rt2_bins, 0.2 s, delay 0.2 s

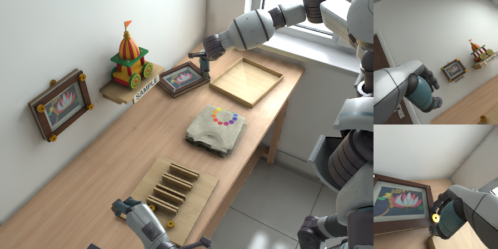R 795 -425 55, -1 -2 -100, 58 -82 1, 36, tips 22 30 153, 34 86 154, 9 86 154. L 534 472 248, 75 -16 -64, -63 13 -77, 24, tips 21 -35 153, 30 -80 155, 6 -80 155. Base. Camera 115 820 1112, 38 -60 -71, -85 -53 -1

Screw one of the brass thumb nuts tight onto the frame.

0 127 128 128 128 129 193 178 128 128 128 128 128 128 128 128 128 128 128 128 128 128 128 203 128 128 128 128 128 128 128 128 128 128 128 128
